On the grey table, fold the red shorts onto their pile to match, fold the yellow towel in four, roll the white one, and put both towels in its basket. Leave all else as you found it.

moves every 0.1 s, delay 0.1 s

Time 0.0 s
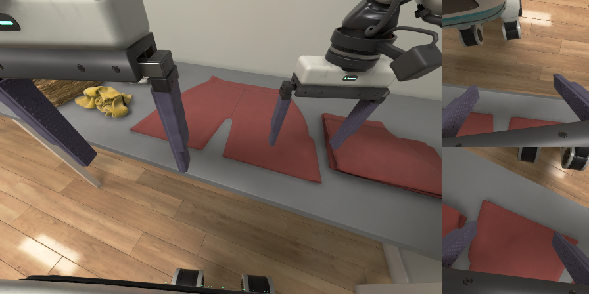C548 R545568309500600500400500507128e609512271 L469547281500600500400500507128e395494274 E504548

hold
E490499
E466496
E433493
E402489
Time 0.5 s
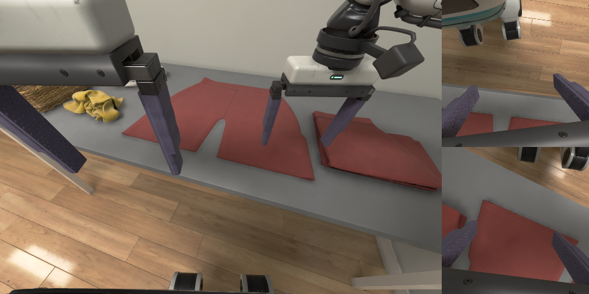C547 R539569313500600500400500499128e606512280 L465548278500600500400500499128e392494266 E499548

E382487
E377486
E388488
E414491
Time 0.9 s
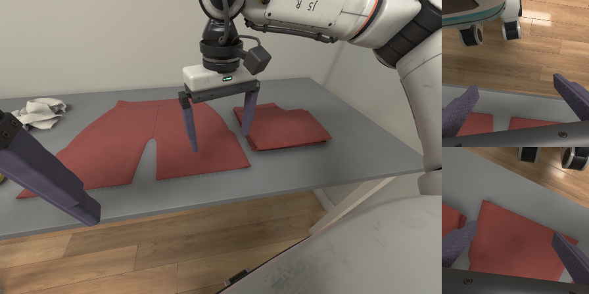C544 R493570321500600500413500451128e567514324 L445549255500600500413500451128e387495209 E471544

E449495
hold
hold
hold
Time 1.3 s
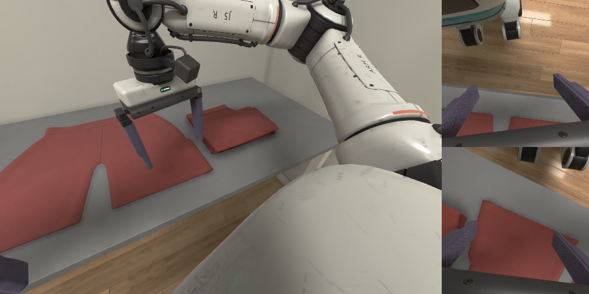C543 R471570317500600500426500432128e543514337 L440549241500600500426500432128e394496183 E457543

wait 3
E502499
E515497
E538493
E567488
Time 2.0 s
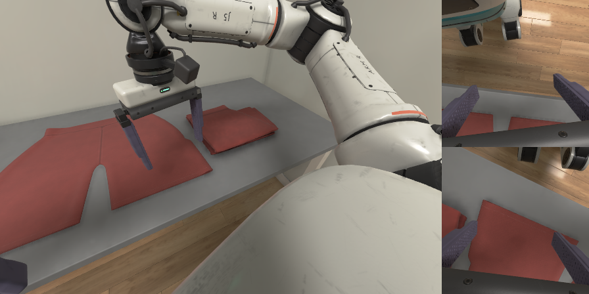C543 R472571317500600500426500433128e544514336 L440550242500600500426500433128e393496185 E458543

E596483
E622478
E643475
E656472
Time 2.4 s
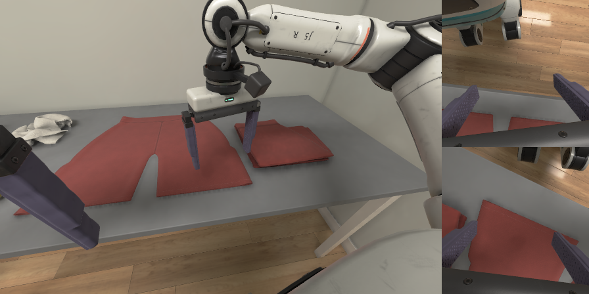C539 R507572320500600500406500465128e581516312 L450551262500600500406500465128e385498225 E479539

E662472
E660472
E650474
E633476
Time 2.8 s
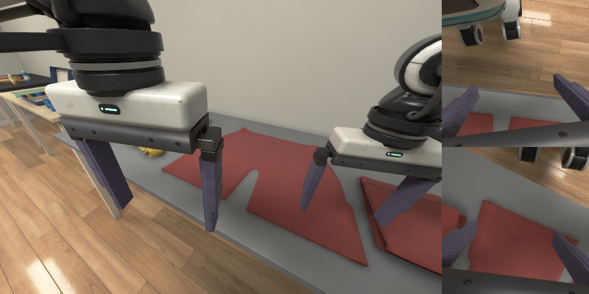C532 R566575292500600500406500533128e617519238 L484554285500600500406500533128e412501298 E519532

E610480
E581485
E549491
hold
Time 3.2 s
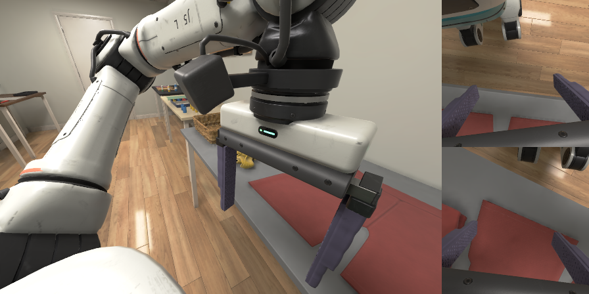C526 R590577249500600500435500576128e608521177 L516556284500600500435500576128e460503332 E550527

hold
hold
hold
hold
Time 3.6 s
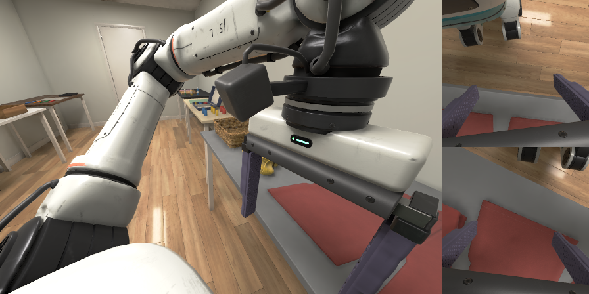C525 R592578241500600500442500581128e603521168 L521557282500600500442500581128e469503335 E554526

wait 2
B500500507
B500500522
B500500540
R499500501 L499500501 B500500553
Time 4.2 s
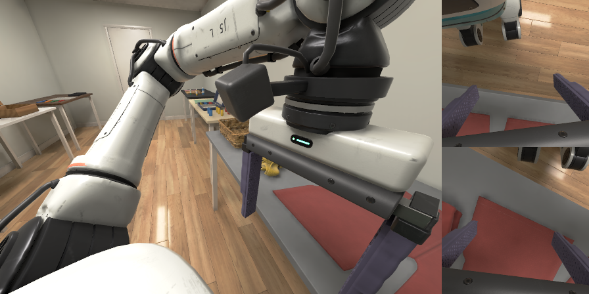C525 R592578241500600500442500581128e602521166 L521557282500600500442500581128e471503335 E554526

B500500560
R500500501 B500500560
B500500555
B500500543
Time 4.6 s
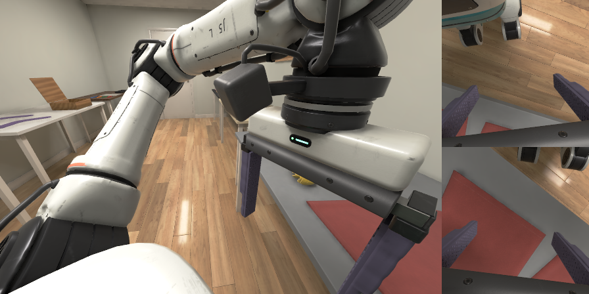C525 R591578242500600500442500581128e602521166 L521557282500600500442500581128e471503335 E554526

B500500528
R500500499 B501500512
R500500498 L501500499 B510500510
R501500499 B524500522
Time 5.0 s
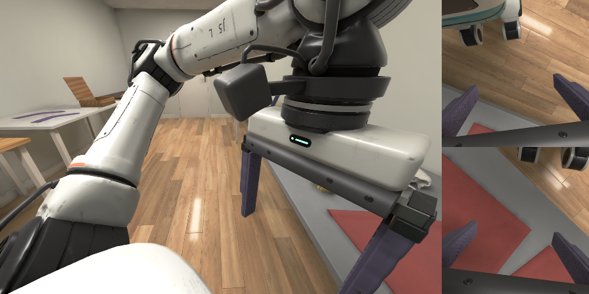C525 R592578242500600500442500581128e603521168 L521557282500600500442500581128e469503335 E554526

R502501502 B538501538
R501501503 B549502549
B555503555
L500500501 B555503555
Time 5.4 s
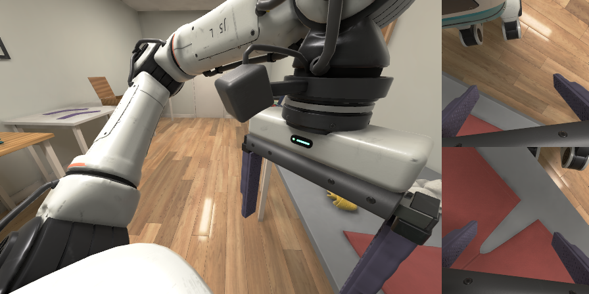C525 R592578242500600500442500581128e600522164 L521557282500600500442500581128e469503333 E554526

L499500501 B550503551
B541502542
B528501528
B512500513
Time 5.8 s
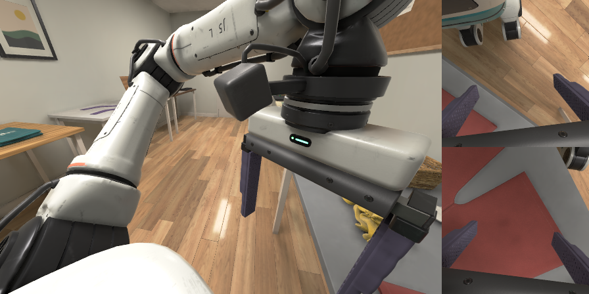C526 R591578242500600500442500581128e601521166 L521557282500600500442500581128e468503334 E554526

R499499498 L500499498
hold
hold
hold
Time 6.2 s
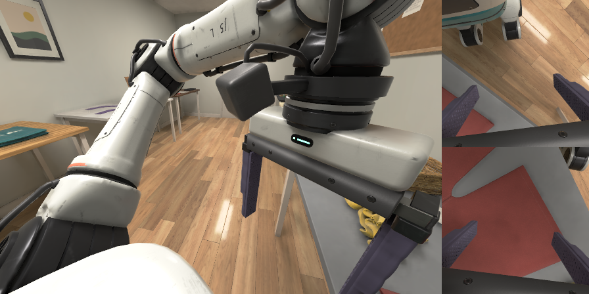C525 R592578242500600500442500581128e603522168 L521557282500600500442500581128e469503335 E554526

hold
hold
E489502
E466506
E435510
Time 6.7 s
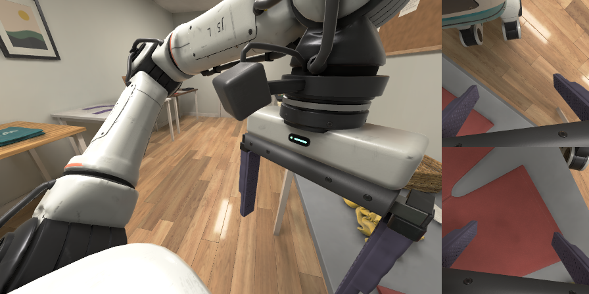C526 R591578244500600500440500580128e605521171 L519557283500600500440500580128e466503334 E553526

E403515
E377519
E359522
E352523
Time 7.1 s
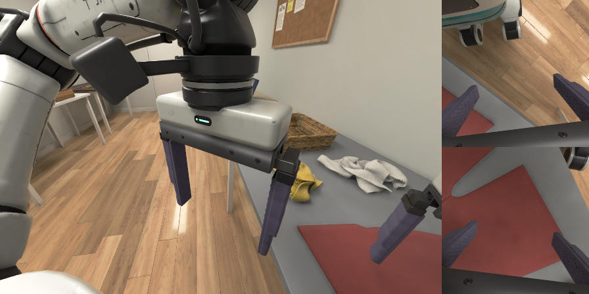C530 R575576281500600500412500547128e618520220 L494555286500600500412500547128e424501310 E528530

E354522
E367520
E390517
E421512
